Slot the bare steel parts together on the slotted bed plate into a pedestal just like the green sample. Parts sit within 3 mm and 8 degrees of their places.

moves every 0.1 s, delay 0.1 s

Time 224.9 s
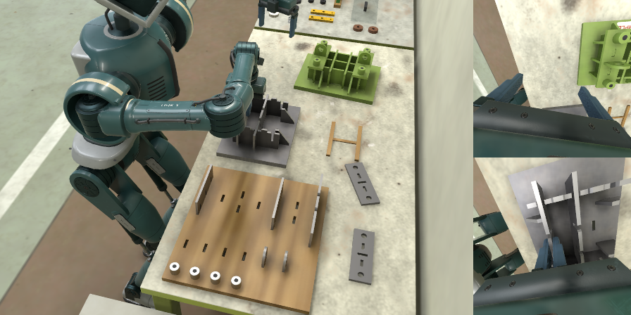C545 R507739535500600502597501476006e495677460 L535714615500600500582500442110e468654650

R499501500
R500503500
R500505500
R500505500
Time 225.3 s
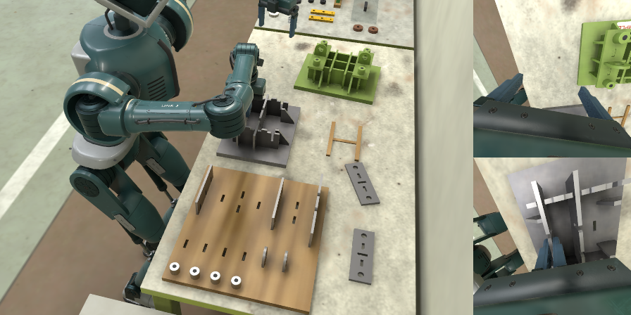C545 R507740535500600502597501476006e495678460 L535714615500600500582500442110e468654650

R500503500
hold
hold
R500499500
hold
hold
hold
R500498500
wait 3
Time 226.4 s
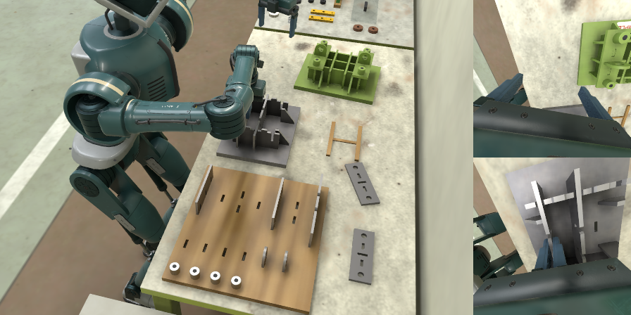C545 R507742535500600502597501476006e495679460 L535714615500600500582500442110e468654650

R500500500500500500510
hold
hold
hold
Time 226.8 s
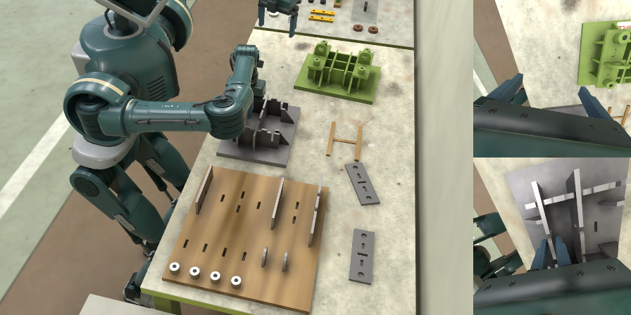C545 R507741535500600502597501476016e495679460 L534714615500600500582500442110e468654650

R500497500500500500506
R500486500
R501474497499500500504
R506466487
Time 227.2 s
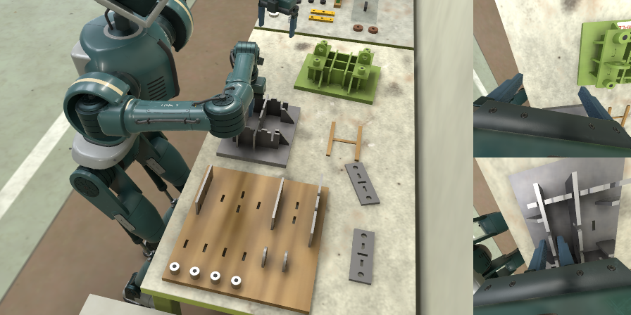C545 R507737535500600502597500476025e495677460 L534714615500600500582500442110e468654650

R512466475
R518477463
R522490456
R524497454
